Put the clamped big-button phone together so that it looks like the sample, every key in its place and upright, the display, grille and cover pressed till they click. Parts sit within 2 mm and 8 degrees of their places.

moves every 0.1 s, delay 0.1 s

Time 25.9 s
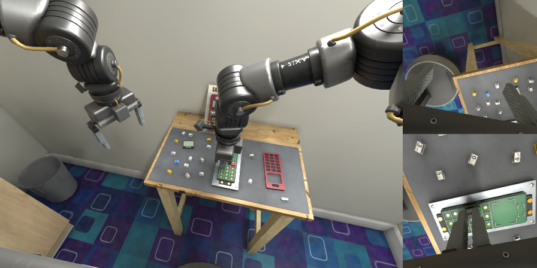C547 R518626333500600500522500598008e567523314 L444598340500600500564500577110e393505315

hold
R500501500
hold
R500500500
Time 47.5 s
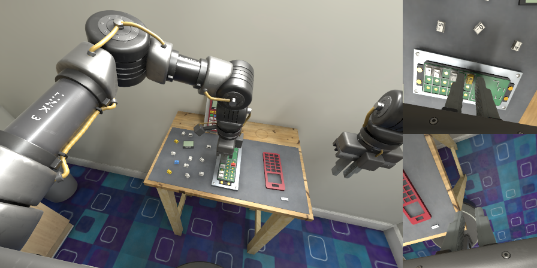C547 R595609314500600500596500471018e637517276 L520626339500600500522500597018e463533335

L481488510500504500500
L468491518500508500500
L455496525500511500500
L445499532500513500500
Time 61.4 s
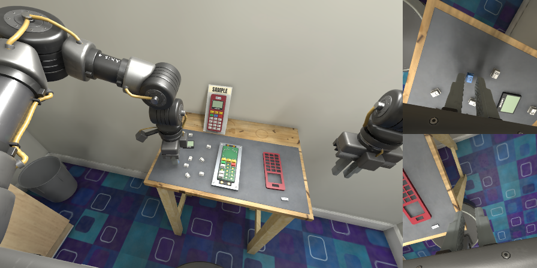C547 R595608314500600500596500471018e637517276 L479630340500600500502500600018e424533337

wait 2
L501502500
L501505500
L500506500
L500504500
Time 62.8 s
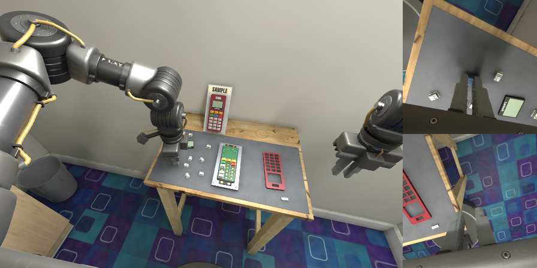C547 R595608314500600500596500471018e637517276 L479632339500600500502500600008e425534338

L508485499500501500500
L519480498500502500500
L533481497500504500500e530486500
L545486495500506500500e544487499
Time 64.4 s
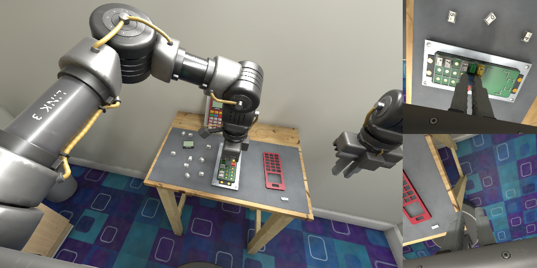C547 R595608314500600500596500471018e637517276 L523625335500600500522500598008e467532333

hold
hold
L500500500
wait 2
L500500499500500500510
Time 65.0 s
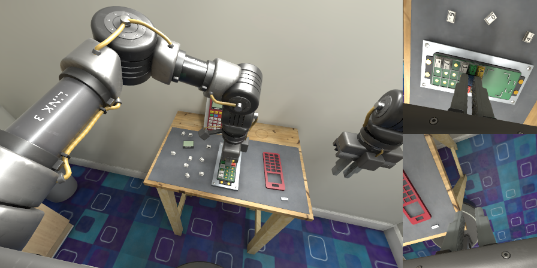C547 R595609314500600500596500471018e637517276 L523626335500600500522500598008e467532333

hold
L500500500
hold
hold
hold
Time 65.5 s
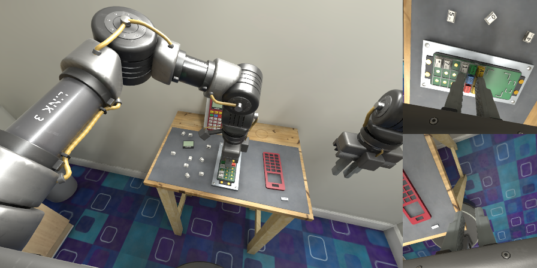C547 R595609314500600500596500471018e637517276 L523626335500600500522500598018e467532333

L500498500
L500496500
L497492502500503500500e497490499
L492488507500510500500
L484488514500520500500
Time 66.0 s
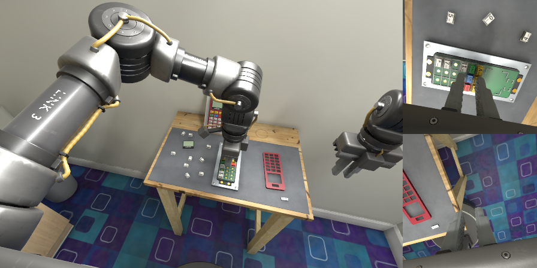C547 R595609314500600500596500471018e637517276 L522624336500600500527500596018e465529333

L477494522500530500500
L471498528499539500500
L466500533500545500500
L463500535500548500500e476486501
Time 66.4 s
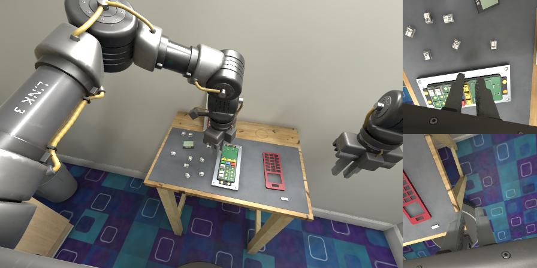C547 R595609314500600500596500471018e637517276 L513622345500600500564500577018e459526334

L462500536500550500500e478486500
L463500535500550500500e480490500
L463502536500550500500e476503504
L465507535500547500500e476512506
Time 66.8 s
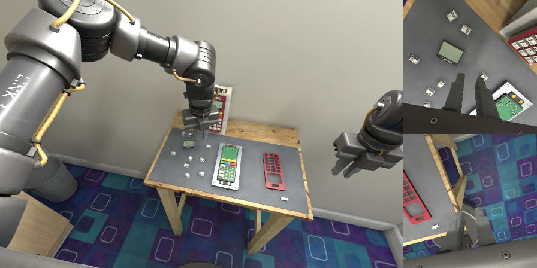C547 R595609314500600500596500471018e637517276 L496622361500600500599500510018e448522335

L468513531500543500500e478521508
L473516525501536500500e481522507
L480515519501528500500e488518505
L486511514500520500500e495512503
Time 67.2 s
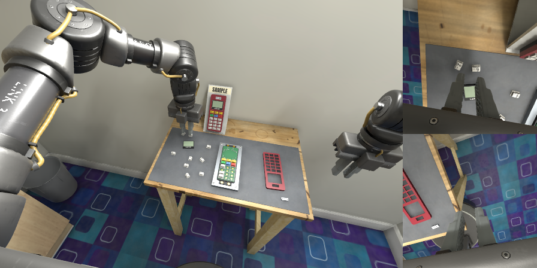C547 R595609314500600500596500471018e637517275 L485628371500600500592500460018e441530337

L491506509500513500500e496505501
L495503505500507500500e497504501
hold
hold
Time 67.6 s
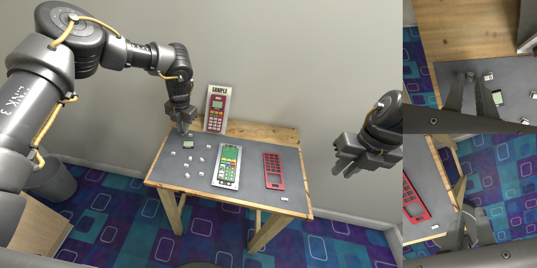C547 R595609314500600500596500471018e637517276 L482630374500600500586500449018e440532338

hold
L500502500500499500497
L500505500500498500500
L500506500
L500504500
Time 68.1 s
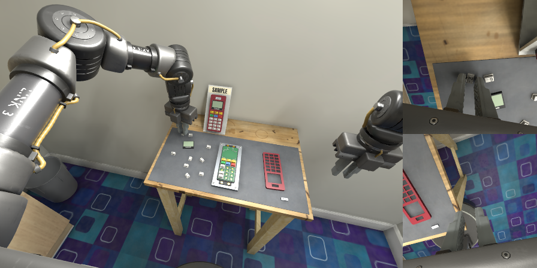C547 R595609314500600500596500471018e637518276 L482632374500600499587500450015e440534338

L500502500
L500501499501500500494
hold
L500500500500500500497
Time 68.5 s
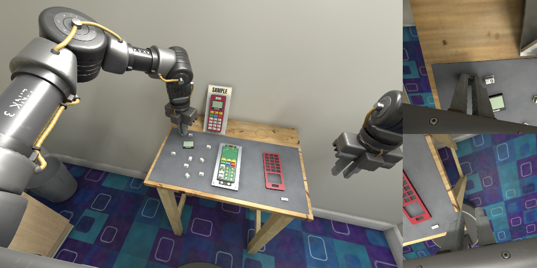C547 R595609314500600500596500471018e637518276 L482632374500600500587500450009e440534338

L500497500
L501493499500498500500
L505485495500493500500
L510480489500486500500
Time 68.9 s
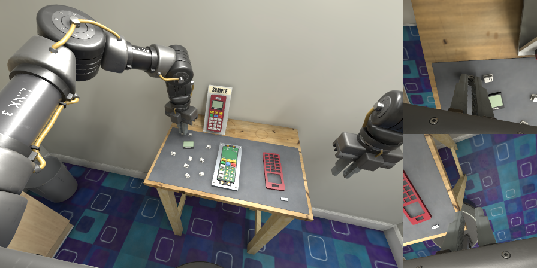C547 R595609314500600500596500471018e637518276 L483629373500600500589500454008e440532338

L518481480500475500500
L525486472500466500500
L531492466500458500500
L535497463499454500500
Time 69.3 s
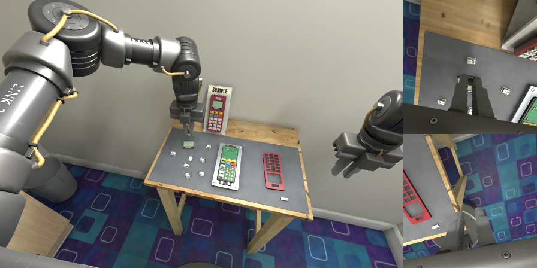C547 R595609314500600500596500471018e637518276 L492623363500600501600500496008e441531338

L536500461499452500500e523505499
L537500461499450500500e527499497
L537499461500450500500e531496495
L536499462500451500500e532496494
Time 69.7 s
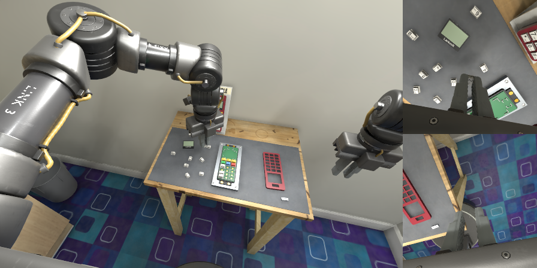C547 R595609314500600500596500471018e637517276 L507623348500600500581500559008e451531337

L532500465500456500500e530499494
L528500469499461500500e528497493
L522502475499469500500e523500494
L517503481500476500500e517504496
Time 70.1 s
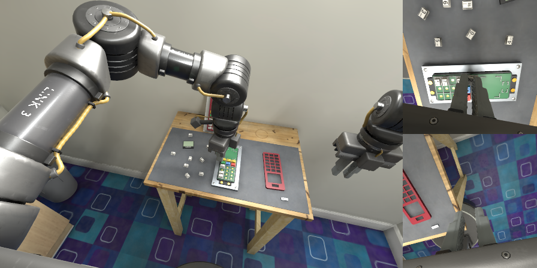C547 R595609314500600500596500471018e637517276 L519623335500600500538500593008e462530334

L511503488500484500500e511506498
L507503493500490500500
L503505497
L501506498
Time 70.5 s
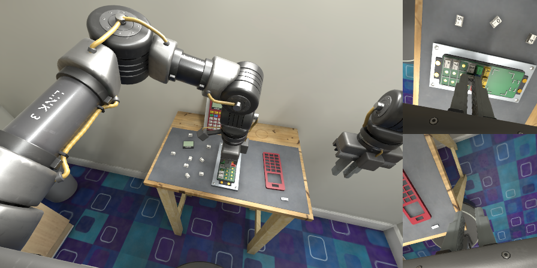C547 R595609314500600500596500471018e637517276 L522625332500600500522500598008e466533334

L500505500
L500504500
hold
hold
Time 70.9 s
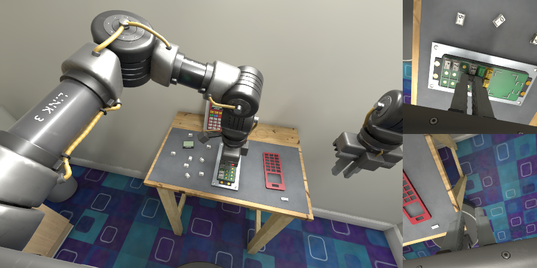C547 R595609314500600500596500471018e637517276 L522626332500600500522500598008e466534334

L500500500
hold
hold
L500500500500500499510
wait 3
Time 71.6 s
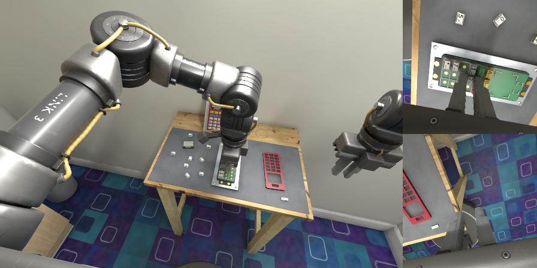C547 R595609314500600500596500471018e637517276 L522627332500600500522500597018e465534334

L500498500
L500495500
L495492499500503500500
L486488497500508500500
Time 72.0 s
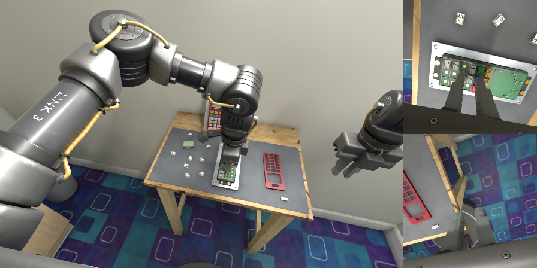C547 R595609314500600500596500471018e637517276 L522625331500600500523500597018e465533334

L472489496500516500500
L458494494500525500500
L449501493500531501500e457490506
L447506492500532501500e457493505
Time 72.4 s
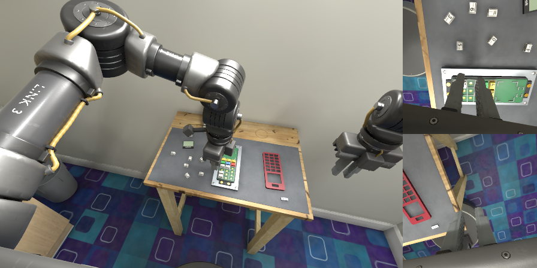C547 R595609314500600500596500471018e637517276 L507622329500600501552499585018e451528336

L454512492499529500500
L462517494499523500500
L473517496500517500500
L483512497500511501500
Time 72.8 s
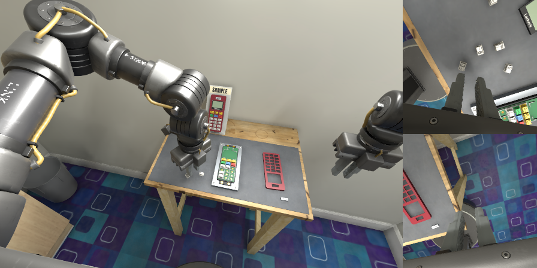C547 R595609314500600500596500471018e638518276 L491628327501600500578500563018e438531338

L491506498500506501500
hold
L499500500
hold
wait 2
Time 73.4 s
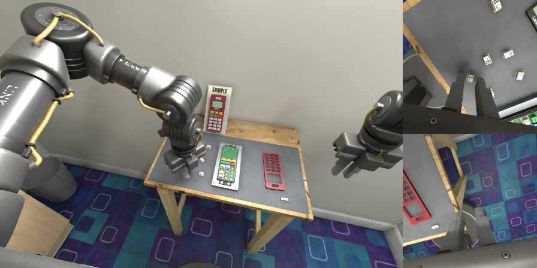C547 R595609314500600500596500471018e637518276 L489630326500600500581500559018e437532338

L500503500500499500500
L500505500
L500506500
L500504500
L500503500
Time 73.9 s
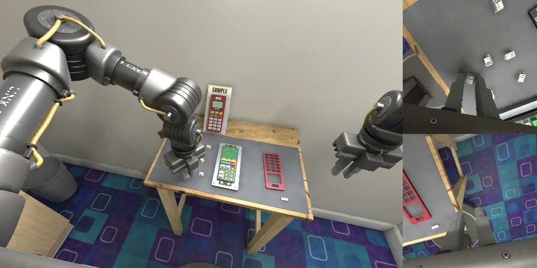C547 R595609314500600500596500471018e637518276 L489632326500600500580500560018e437534338

L500501500500500500491
hold
hold
hold
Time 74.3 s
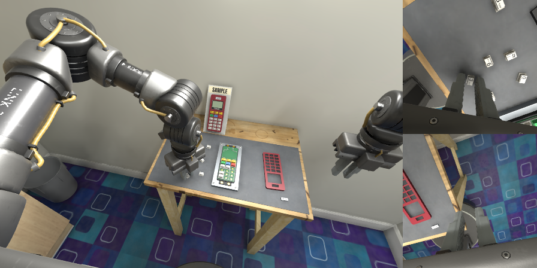C547 R595609314500600500596500471018e637518276 L489632326500600500580500560008e437534338

L500500500500500500497
hold
L500499500
L500496500
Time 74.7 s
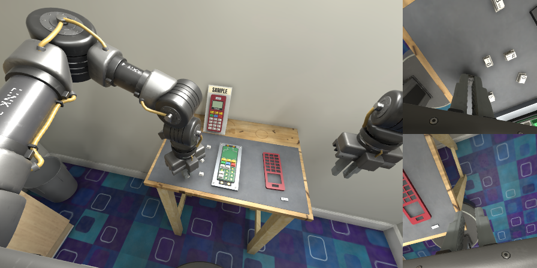C547 R595609314500600500596500471018e637518276 L489632326500600500580501560008e437534338

L501492500500499500500
L507486501500496500500
L515481501500491500500
L528481503500485500500
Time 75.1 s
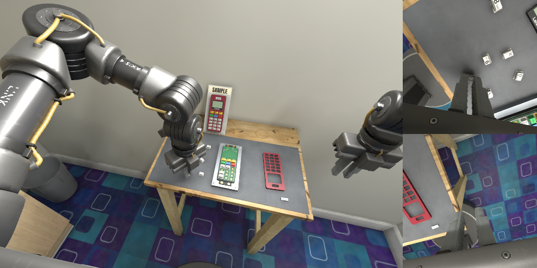C547 R595609314500600500596500471018e637518276 L491628327500600500578500562008e439530338

L539485504500479500500e534489495
L546493505500475500500
L550497505500473500500
L548499505500474500500
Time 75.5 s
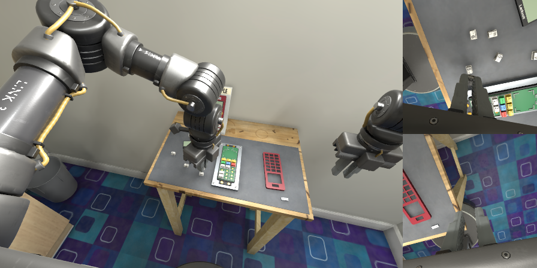C547 R595609314500600500596500471018e637517276 L506623329500600500556500583008e454528336

L543500504500477500500
L534502503501482499500
L526503503501486499500
L516503502501491500500
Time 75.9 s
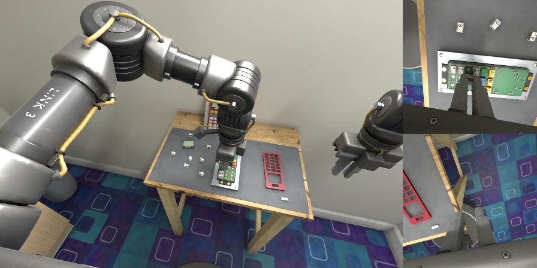C547 R595609314500600500596500471018e637517276 L522623330500600500529500596008e467532333

L510503501500494500500
L505505501
L501506501
L500505500
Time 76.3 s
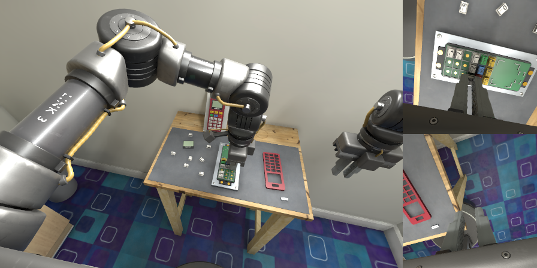C547 R595609314500600500596500471018e637517276 L526625331500600500522500598008e470534333

L500503500
L500502500
hold
hold
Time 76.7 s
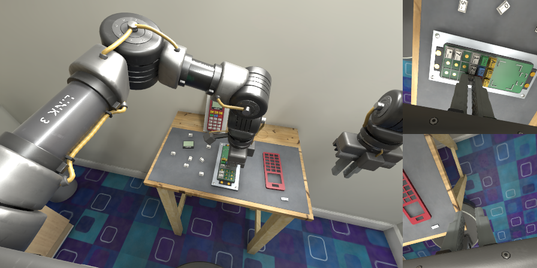C547 R595609314500600500596500471018e637517276 L526626331500600500522500598008e470534333

hold
hold
L500500499500500500510
hold
hold
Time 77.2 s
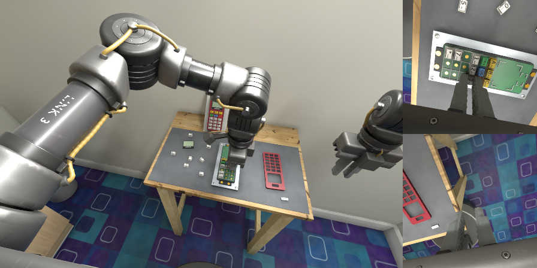C547 R595609314500600500596500471018e637517276 L526626331500600500522500598018e470535333

hold
L500499500
L500496500
L497491504
L491487511500501500500
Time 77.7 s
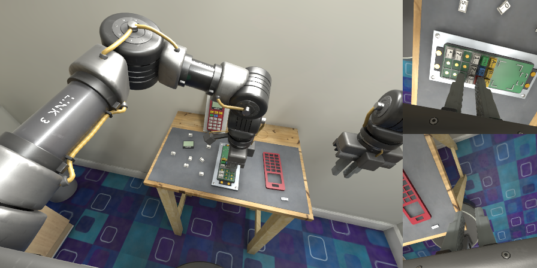C547 R595609314500600500596500471018e637517276 L526625331500600500522500598018e469534333

L484489522500502500500
L476494533500503500500
L471501539500503500500e476495506
L470506541500504500500
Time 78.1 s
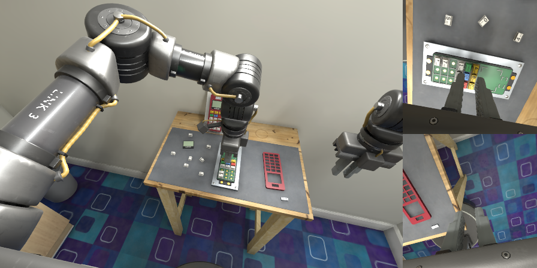C547 R595609314500600500596500471018e637517276 L519622341500600500525500597018e461531335

L473512537500504500500
L479517529500503500500
L484517521
L490512513501501500500
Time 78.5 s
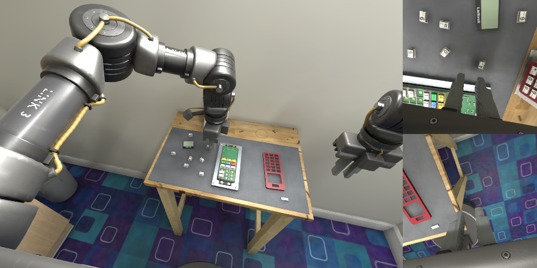C547 R595609314500600500596500471018e637517276 L509627354500600499529501596018e456534337

L494506508
L498502503
hold
hold
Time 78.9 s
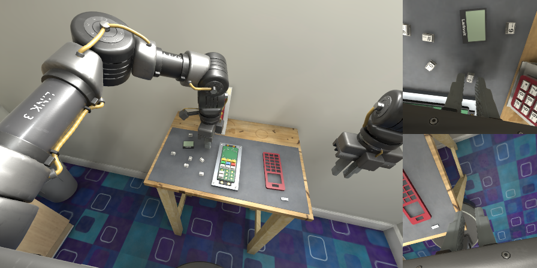C547 R595609314500600500596500471018e637517276 L507630357500600500530500595018e455535337

L500503500500502500500
L500505500500503500500
L500506500
L500504500
hold
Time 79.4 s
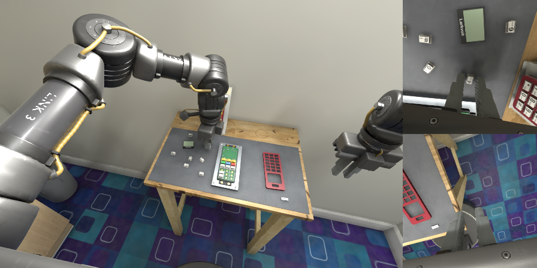C547 R595609314500600500596500471018e637517276 L507632357500600500533500595018e455537337

L500501500500500500491
hold
hold
hold
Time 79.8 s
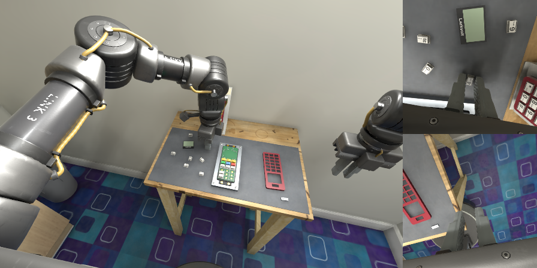C547 R595609314500600500596500471018e637517276 L507632357500600500533500595009e455537337

L500499500500500500497
hold
hold
L499497500
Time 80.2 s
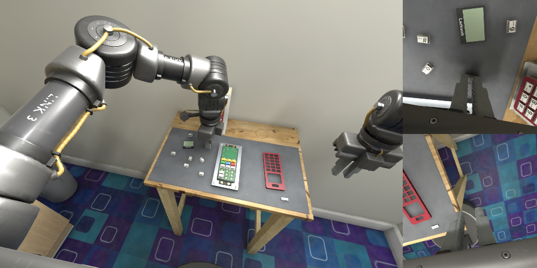C547 R595609314500600500596500471018e637517276 L507632357500600500533500595008e455537337

L500493499500501500500
L500486497500507500500
L502481495500515500500
L503481492500526500500
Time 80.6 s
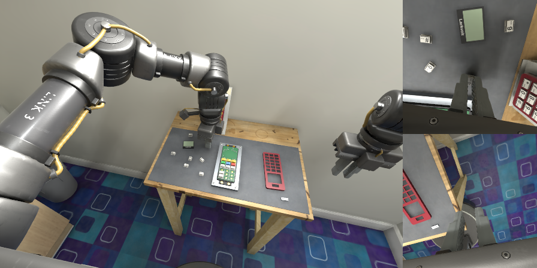C547 R595609314500600500596500471018e637517276 L507628356500600500538500592008e455533336

L505484488500536500500
L505491485500544500500e505480494
L505497484500548500500
L505500484499550500500
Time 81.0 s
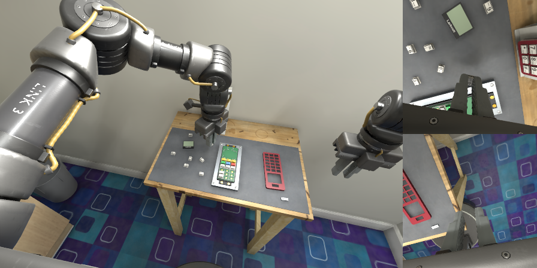C547 R595609314500600500596500471018e637517276 L509623352500600500579500561008e456525334

L506500484499551500500
L506500484500551500500
L506499484500552500500e511485492
L506499484500551500500e511485492
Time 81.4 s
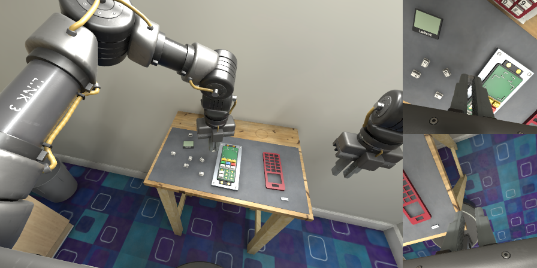C547 R595609314500600500596500471018e637517276 L512623345500600500600500494008e460521332

L506499484500551500500e511486492
L506500483500551499500e511488492
L506500484500551499500
L506500483499551500500e507494495
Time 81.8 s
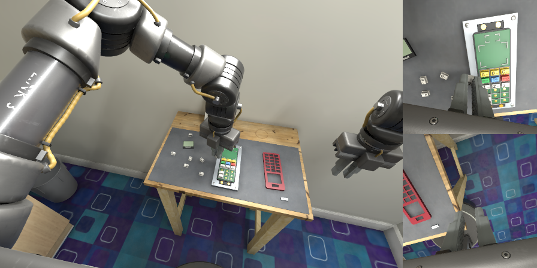C547 R595609314500600500596500471018e637517276 L514623339500600500572500431008e465515329

L506500484500551500500e508497496
L505500485500546500500e509496495
L504500488500540500500e506498497
L503502490500533500500e502504501
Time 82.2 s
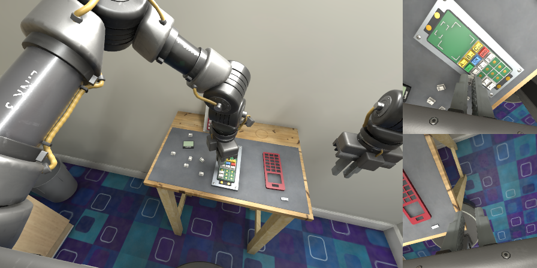C547 R595609314500600500596500471018e637517276 L516623332500600500513500401008e468514327

L503504492500525500500e501505502
L502503495499516500500
L501502497499510500500
L500503498500505500500
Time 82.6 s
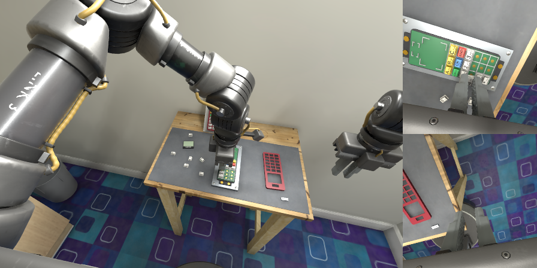C547 R595609314500600500596500471018e637517276 L517624330500600500481500402008e468515327

L500506499
L500506500
L500504500
L500502500
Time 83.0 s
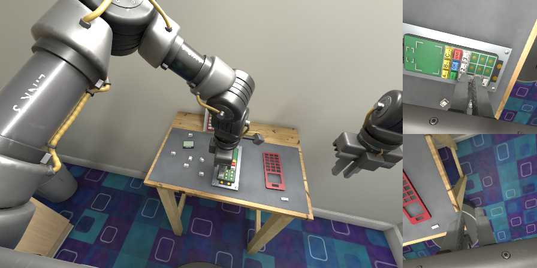C547 R595609314500600500596500471018e637517276 L517626329500600500478500402008e469517328

hold
hold
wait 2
L500500500500500500510
hold
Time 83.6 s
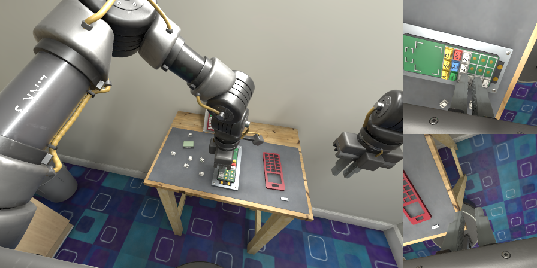C547 R595609314500600500596500471018e637517276 L517627329500600500478500402008e469517328

hold
hold
L500498500
L500495500
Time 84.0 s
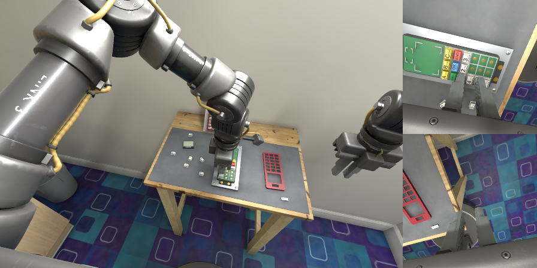C547 R595609314500600500596500471018e637517276 L517626329500600500478500402018e469517328

L496492499
L489491499500501500500
L479492499
L469495498500502500500
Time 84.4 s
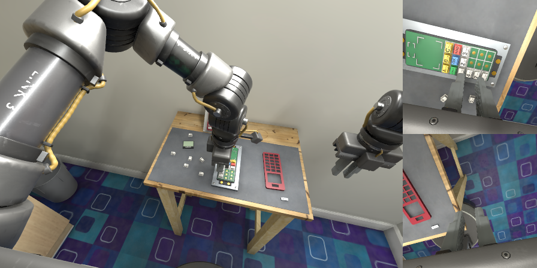C547 R595609314500600500596500471018e637517276 L515624329500600500477500403018e467515328

L467504497500502500500
L471515498500502500500
L480520498
L487516499
